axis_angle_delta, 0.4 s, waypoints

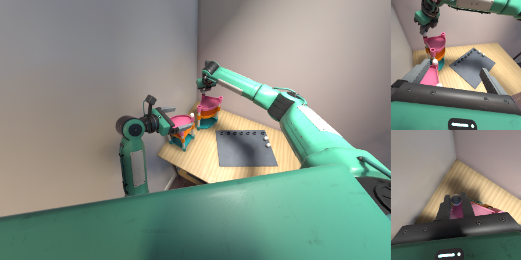R 806 -168 1091, 44 4 -89, 11 -99 1, 23. L 493 -1 1215, 46 -77 -44, -86 -51 0, 110. Base. Camera 127 -11 1650, 55 -8 -83, -15 -99 0

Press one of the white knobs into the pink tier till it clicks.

right position: -0.1 -0.1 -2.3; gripper: 0.0
left position: 0.0 -0.1 0.0; rotation: -0.53 -0.84 -0.10 0.1
base: 0.0 0.0 0.0
